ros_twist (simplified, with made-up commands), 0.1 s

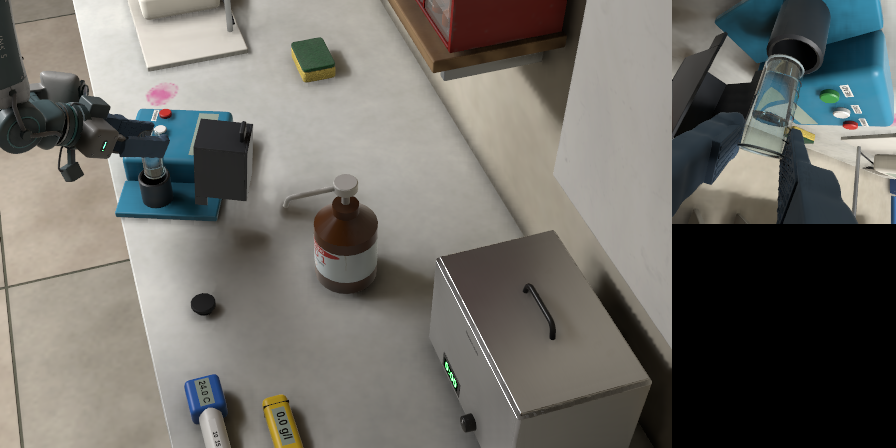R 545 228 142, 74 35 -57, -42 91 0, 34. Camera 487 -1032 1175, 20 67 -71, 96 -29 -1

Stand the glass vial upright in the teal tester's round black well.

twist: {linear: {x: -0.006, y: 0.010, z: -0.060}, angular: {x: 0.00, y: 0.00, z: 0.00}}
gripper: {position: 0.029}
